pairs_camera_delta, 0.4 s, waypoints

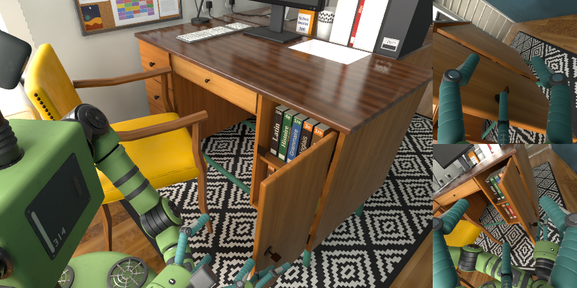R 10 171 491, 58 -42 70, 82 27 -51, 102. L 164 322 698, 86 -30 42, 44 85 -30, 81. Camera 1175, -1 -81 -58

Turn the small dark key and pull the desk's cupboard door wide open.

R: position x=+0 y=+0 z=+0 | L: position x=-3 y=-13 z=-31 rotation rx=+0.0 ry=+4.0 rz=+2.2 grip=+21
